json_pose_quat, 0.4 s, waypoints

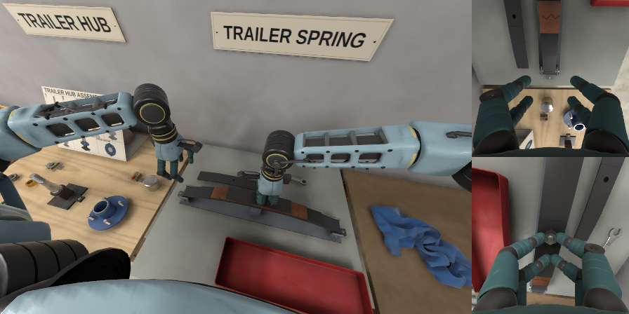R 381 -17 136, 0 0 -100, 98 18 0, 12, tips 19 -14 130, 19 15 131, -19 7 128, -19 -6 127. L 376 258 211, 0 0 -100, -100 0 0, 57, tips 19 37 131, 19 -36 131, -19 -36 131, -19 37 131. Base. Camera 130 20 610, 63 15 -76, 23 -97 0
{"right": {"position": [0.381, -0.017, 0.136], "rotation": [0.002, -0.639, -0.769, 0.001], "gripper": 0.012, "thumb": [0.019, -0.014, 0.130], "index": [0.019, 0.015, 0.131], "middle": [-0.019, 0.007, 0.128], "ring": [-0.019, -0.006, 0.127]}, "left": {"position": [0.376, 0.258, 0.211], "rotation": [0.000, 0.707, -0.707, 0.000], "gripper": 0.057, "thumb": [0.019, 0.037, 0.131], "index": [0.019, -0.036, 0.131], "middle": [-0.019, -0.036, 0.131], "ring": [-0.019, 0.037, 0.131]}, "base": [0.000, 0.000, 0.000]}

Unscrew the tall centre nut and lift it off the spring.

{"right": {"position": [0.394, -0.009, 0.137], "rotation": [0.002, -0.261, -0.965, 0.002], "gripper": 0.000, "thumb": [0.019, -0.010, 0.129], "index": [0.019, 0.009, 0.129], "middle": [-0.019, 0.005, 0.128], "ring": [-0.019, -0.005, 0.128]}, "left": {"gripper": 0.058, "index": [0.019, -0.037, 0.131], "middle": [-0.019, -0.037, 0.131]}}
